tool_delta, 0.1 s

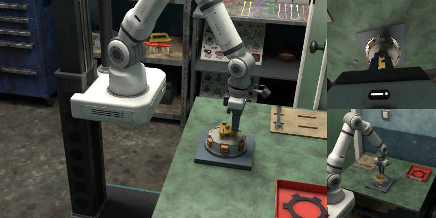R 248 781 1279, 0 100 0, -32 0 -95, 16. Base. Camera 890, 0 49 87, 100 -1 0

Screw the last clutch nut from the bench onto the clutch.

R500501493500500499506 B500500500
